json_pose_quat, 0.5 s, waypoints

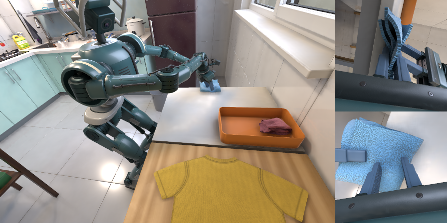R 521 189 787, 30 21 -93, 58 -82 0, 38. L 517 249 775, 34 -93 -17, 0 -18 98, 10. Base. Camera 479 -653 1269, -22 75 -62, 97 19 -12
{"right": {"position": [0.521, 0.189, 0.787], "rotation": [0.057, -0.936, -0.297, -0.180], "gripper": 0.038}, "left": {"position": [0.517, 0.249, 0.775], "rotation": [0.632, 0.755, 0.110, 0.133], "gripper": 0.010}, "base": [0.000, 0.000, 0.000]}

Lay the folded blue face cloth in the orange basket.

{"right": {"position": [0.514, 0.180, 0.816], "rotation": [0.056, -0.936, -0.297, -0.179]}, "left": {"position": [0.518, 0.249, 0.778], "rotation": [0.633, 0.755, 0.111, 0.133], "gripper": 0.001}}
